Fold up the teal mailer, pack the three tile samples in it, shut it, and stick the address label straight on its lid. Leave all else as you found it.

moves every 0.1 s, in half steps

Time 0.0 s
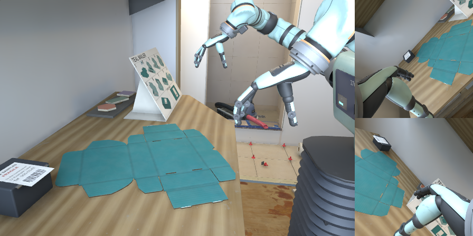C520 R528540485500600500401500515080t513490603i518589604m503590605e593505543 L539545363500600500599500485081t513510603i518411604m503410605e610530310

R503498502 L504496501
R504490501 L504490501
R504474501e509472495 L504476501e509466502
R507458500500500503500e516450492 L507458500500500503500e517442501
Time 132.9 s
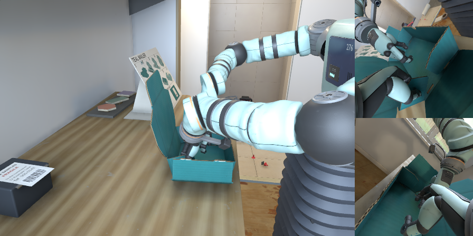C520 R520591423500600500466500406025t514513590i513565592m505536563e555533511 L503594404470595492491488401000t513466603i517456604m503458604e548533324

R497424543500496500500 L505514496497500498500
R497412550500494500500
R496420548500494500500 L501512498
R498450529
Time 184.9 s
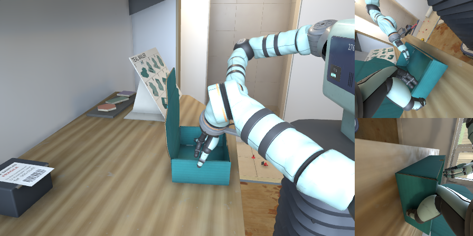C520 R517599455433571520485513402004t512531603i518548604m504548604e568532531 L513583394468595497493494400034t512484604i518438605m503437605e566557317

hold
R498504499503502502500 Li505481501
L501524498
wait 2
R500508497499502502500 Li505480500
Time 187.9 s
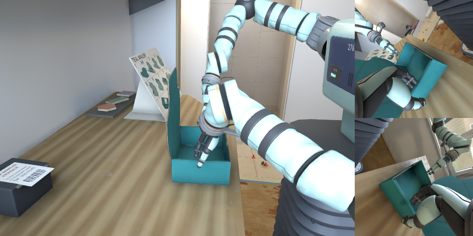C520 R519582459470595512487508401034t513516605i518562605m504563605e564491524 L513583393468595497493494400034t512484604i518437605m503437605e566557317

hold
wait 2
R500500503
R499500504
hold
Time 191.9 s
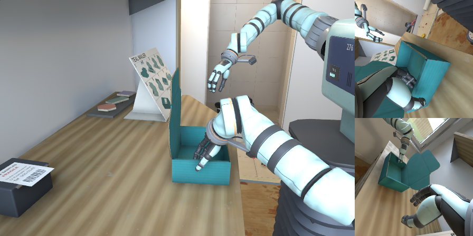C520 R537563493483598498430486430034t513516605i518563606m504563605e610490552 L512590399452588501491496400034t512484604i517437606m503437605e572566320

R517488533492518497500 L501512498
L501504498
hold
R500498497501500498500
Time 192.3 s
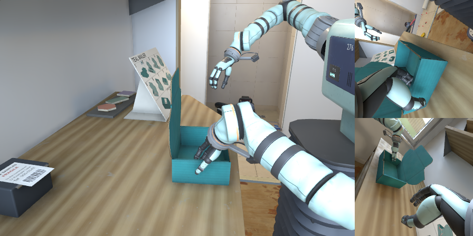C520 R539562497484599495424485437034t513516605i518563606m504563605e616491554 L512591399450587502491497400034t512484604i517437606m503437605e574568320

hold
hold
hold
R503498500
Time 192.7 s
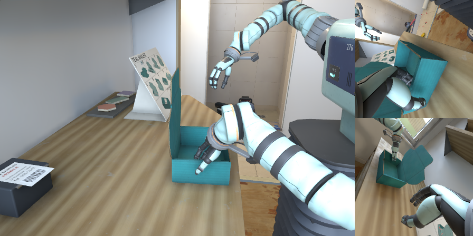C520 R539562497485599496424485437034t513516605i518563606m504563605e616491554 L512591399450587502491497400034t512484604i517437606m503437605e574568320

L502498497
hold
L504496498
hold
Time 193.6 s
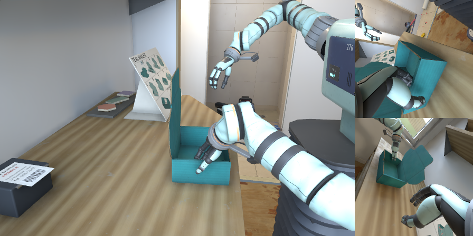C520 R539562497485599496424485437034t513516605i518563606m504563605e616491554 L513591399450587502491497400027t513480604i517442606m503440606e574567320

Lt500496500i500506500m500506500
Lt500496500i500506500m500506500
Lt500496500i500506500m500505500
Lt500496500i500506500m500506500
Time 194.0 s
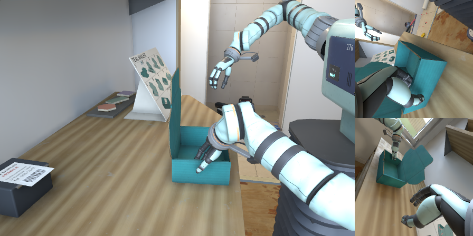C520 R539562497485599496424485437034t513516605i518563606m504563605e616491554 L513591399450587502491497400016t513476605i517449606m503447606e574567320

Lt500496500i500506500m500506500
Lt500495500i500507500m500506500
L501498498t500495500i500501499m500506499
Lt500499500m500506500
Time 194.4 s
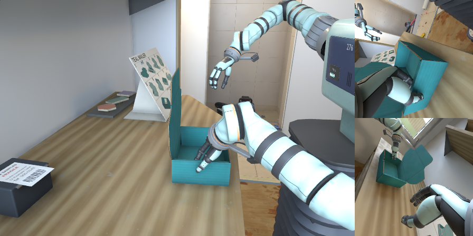C520 R539562498485599496424485437034t513516605i518563606m504563605e616491554 L513591399450587502491497400007t513473605i518453606m503453606e574567320

Lt500496499i500506498m500501499
Lt501491497i500510498m500502498
Lt501485495i499512497m501504497
Li499511496
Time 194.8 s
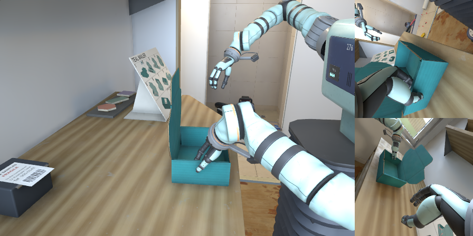C520 R539562498485599496424485437034t513516605i518563606m504563605e616491554 L513591399450587502491497400005t513472605i518455606m504454605e574567320

hold
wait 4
L503498502
L504498508
L505498519
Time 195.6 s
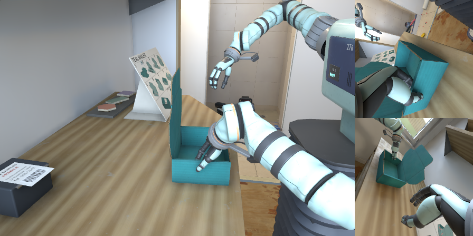C520 R539562497485599496424485437034t513516605i518563606m504563605e616491554 L513591400450587502491497400005t513473605i518456606m504454605e574568321

L508498532
L510498543
L511498554
L514498561e484522551
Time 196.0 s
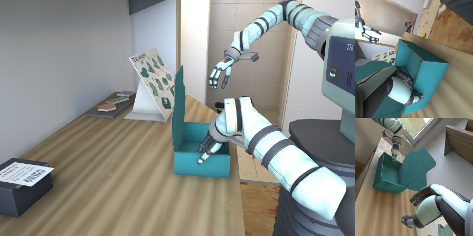C520 R539562497485599496424485437034t513516605i518563606m504563605e616491554 L515591411450587501491497400005t513473605i518456606m504454605e570570327

L514498567t503486495m500502499
L516498571
L517498573
L515498569
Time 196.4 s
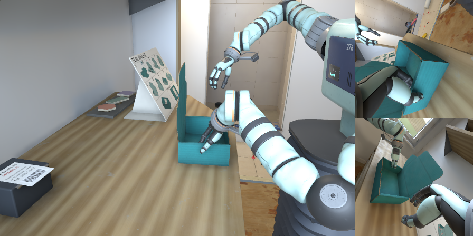C520 R539562498485599496424485437034t513516605i518563606m504563605e616491554 L518591427450587501491496400005t513473604i518456606m504454605e566574340

L514498564
L513498555
L513498545
L510498533e500508536
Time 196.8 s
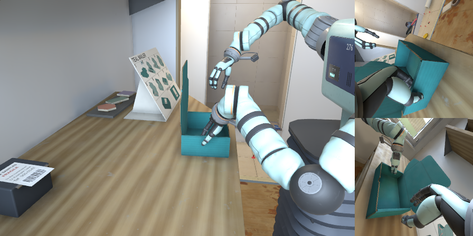C520 R539562498485599496424485437034t513516605i518563606m504563605e616491554 L520591438450587501491496400005t513473604i518456606m504454605e563575350

L506498522
L504498511
hold
L501498498
hold
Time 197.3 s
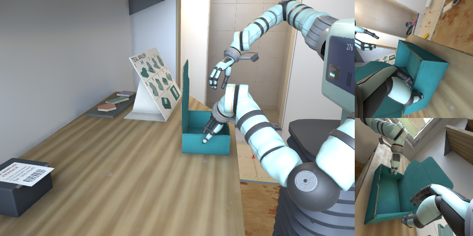C520 R539562498485599496424485437034t513516605i518563606m504563605e616491554 L520591441450587502491497400005t513473604i518456606m504454605e563576354

hold
Lt501493498i499506498m500501500
Lt499500500i500501500m500501500
Lt500501500i500499500m500499500
Lt500501500i500498500m500498500
Lt500501500i500497500m500497500
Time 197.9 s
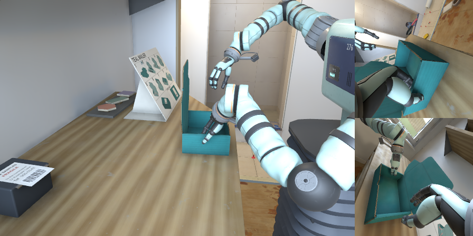C520 R539562498485599496424485437034t513516605i518563606m504563605e616491554 L520591441450587501491497400008t513475605i518454606m504453605e563576354

L501496498t500502500i500497500m500496500
L501496498t500508500i500487500m500490500
Lt500513500i500483500m500485500
Lt500509500i500486499
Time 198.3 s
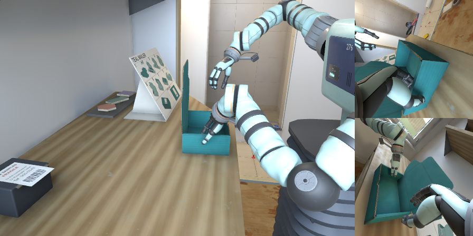C520 R539562498485599496424485437034t513516605i518563606m504563605e616491554 L520591441450587501491497400026t513482605i518443606m504444605e563576354

Lt500503500
hold
hold
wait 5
L501494498
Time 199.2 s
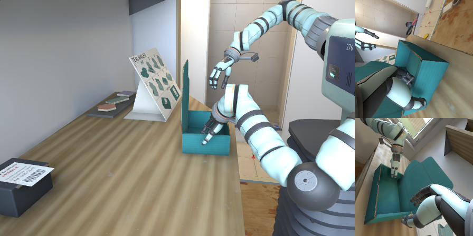C520 R539562498485599496424485437034t513516605i518563606m504563605e616491554 L520591441450587501491497400036t513485605i518436605m504436605e563576354

L501490498
L502484497
L501474496500500497500
L501464496498500493500
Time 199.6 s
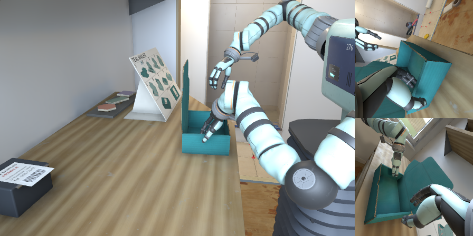C520 R539562498485599496424485437034t513516605i518563606m504563605e616491554 L520588441451587501491497400036t513485605i518436605m504436605e561574354

L503456490499498489500
L505450481499494484500
L508448470502490481500
L513454460506484479500
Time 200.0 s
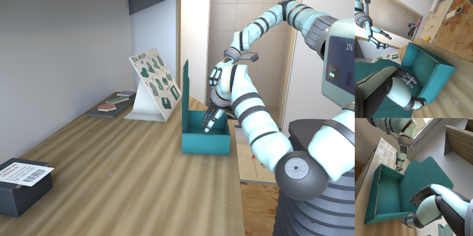C520 R539562498485599496424485437034t513516605i518563606m504563605e616491554 L521578437461592499495497400036t513485605i518436605m504436605e556569352

L518458451509478479500
L519462446509474479500
L520464445509474479500e505490458
L520464445509474479500
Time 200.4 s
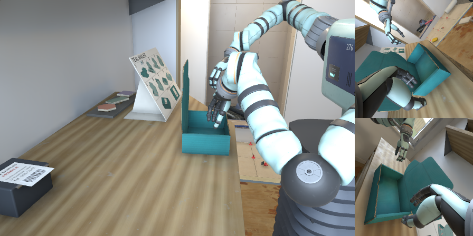C520 R539562498485599496424485437034t513516605i518563606m504563605e616491554 L526570426476597500513504401036t513485605i518436605m504436605e556566343

L516472457508480483500
L507486478
hold
hold
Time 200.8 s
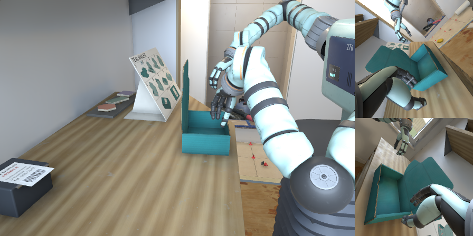C520 R539562497485599496424485437034t513516605i518563606m504563605e616491554 L528567421483598502522506403036t513485605i518436605m504436605e557564338

hold
R501492498 L503492500e493478490
R502476497e503492502 L504478498e483430467
R504460498e508484503 L502460497e481392455
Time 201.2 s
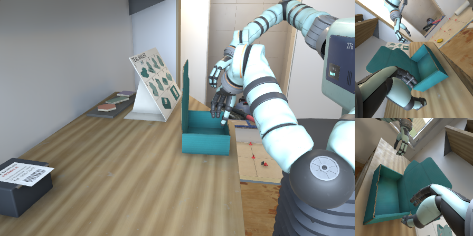C520 R538560498485599496424485437034t513516605i518563606m504563605e617491554 L528565421483598502522506403036t513485605i518436605m504436605e554557335

R506450499499500502500e508474503 L502448497e485380461
R504444498e508470503 L504444498e489384471
R501450498e503472502 L502452497e496402479
R500458500e499476502 L500458497e499414484
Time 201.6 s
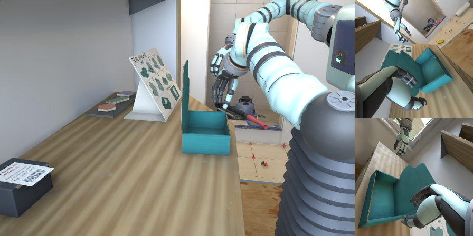C520 R539549497484599495424485437034t513516605i518563606m504563605e619484555 L528554421482598502522506403036t513485605i518436605m504436605e552532328

R498468499e498480503 L498466499e501424488
R500480497e495488504 L500480500e502436491
Re498500503 L501494498e500462493
R503498500
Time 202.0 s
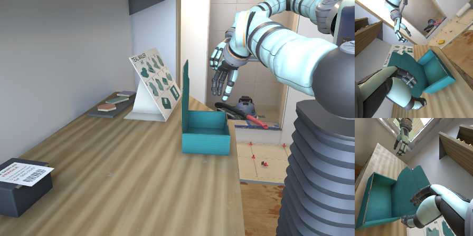C520 R538544498484599495424485437034t513516605i518563606m504563605e619482555 L528549421483598502522506403036t513485605i518436605m504436605e552518326

hold
hold
hold
R502496497501502498500
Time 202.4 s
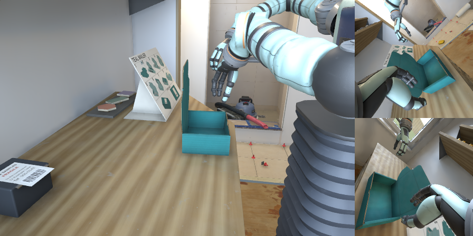C520 R538545498484599495424485437034t513516605i518563606m504563605e619482555 L528550421483599502522506403036t513485605i518436605m504436605e552518326

R499496494502502497500
R491494488503504492500
R481490483507512488500e458526498
R470484480511520486500e447536497
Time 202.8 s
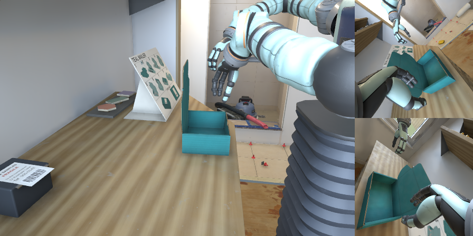C520 R536544496490599499420491440034t513516605i518563606m504563605e614485555 L528549421483598502522506403036t513485605i518436605m504436605e552518326

R462474481511530489500e439536491
R453460482509540495500e430544486
R447446484506548502500e432552483
R446436491503556510500e431548475
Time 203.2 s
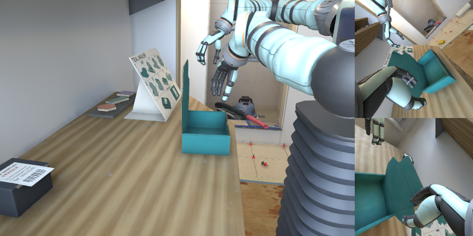C520 R526536492496600507406499465034t513516605i518563606m504563605e600494552 L527549421483598502522506403036t513485605i518436605m504436605e552518326

R452434501496560515500e438554472
R457432507493558520500e450550474
R467444513491550518500e460546477
R476454515492540517500e470534480
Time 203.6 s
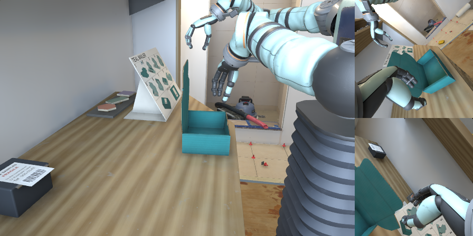C520 R516523494488599504401487507034t513516605i518563606m504563605e589504547 L528549421483598502522506403036t513485605i518436605m504436605e552518326

R487470510494526511500e481522485
R498484503498510506500e492510494
R503494500500502503500
hold
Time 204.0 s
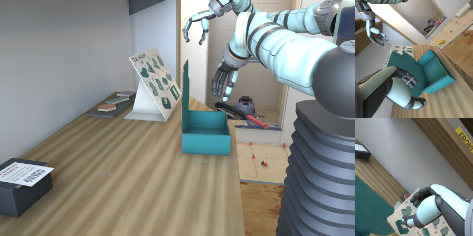C520 R514520495483599503403483519034t513516605i518563606m504563605e587507545 L528550421483599502522506403036t513485605i518436605m504436605e552518326

R501496498
hold
Rt500498500i500504500m500501500
Rt500485500i500518498m500511500
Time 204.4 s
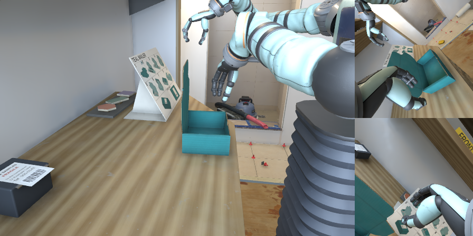C520 R513520495483599503403483519037t513515605i518565606m504563605e586507545 L528549421483599502522506403036t513485605i518436605m504436605e552518326

Rt499469496i500530494m500528496
Rt498461488i500537488m500540489
Rt500468485i500530486m500536486
Rt500481487i500518489
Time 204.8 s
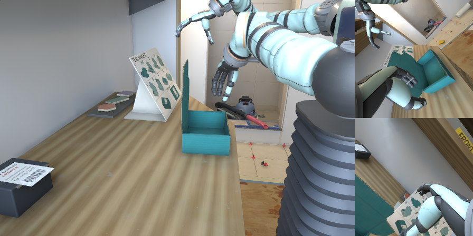C520 R513520495483598503403483519080t512474594i518605593m503605594e586507545 L528549421483598502522506403036t513485605i518436605m504436605e552518326

Rt501492492i500508494
hold
hold
B499499502
B497496506
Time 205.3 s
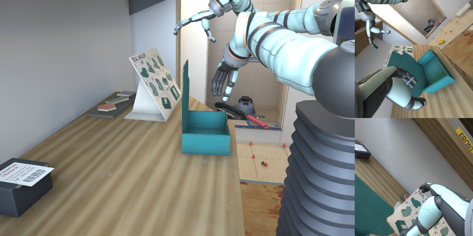C520 R513520495483599503403483519080t513469589i518610590m503610591e586507545 L528549420483599502522506403036t513485605i518436605m504436605e552518326

B494491510
B492487515
B489484521
B486479526
